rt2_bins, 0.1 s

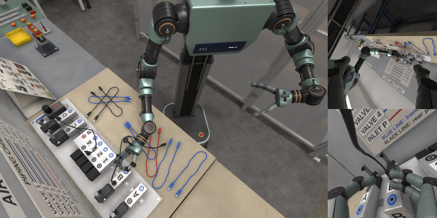R 534 -489 927, 79 -61 -5, -52 -63 -58, 24, tips 0 -21 130, 12 21 131, -12 20 131. L 302 187 1064, -23 -91 -35, 93 -10 -36, 126, tips 0 75 145, 12 -74 147, -12 -74 147. Base. Camera 732 -329 1780, -50 8 -86, 11 99 2

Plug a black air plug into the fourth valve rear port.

0 121 134 129 142 117 128 206 128 128 128 128 128 128 128 128 128 128 128 128 128 128 128 0 128 128 128 128 128 128 128 128 128 128 128 128
